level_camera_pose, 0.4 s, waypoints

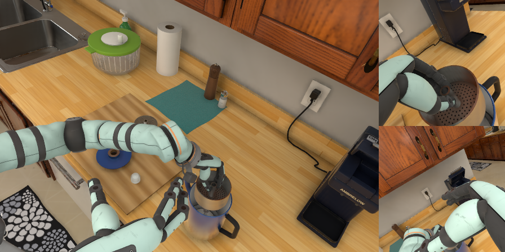R -31 291 179, -7 31 95, 100 3 6, 81, tips 13 -10 103, 18 89 104, 3 90 105. L 128 608 388, 21 94 -27, -83 3 -55, 10, tips 12 -28 105, 18 -52 105, 3 -49 106. Base. Camera 813, 8 71 70, 99 -11 0
R492573295493531595600503506081t500500500i500500500m500500500 L532652347521594473417503445010t500500500i500500500m500500500 B500500500

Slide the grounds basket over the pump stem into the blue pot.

L532654347521594474417503445000t500496499i500503499m500502499
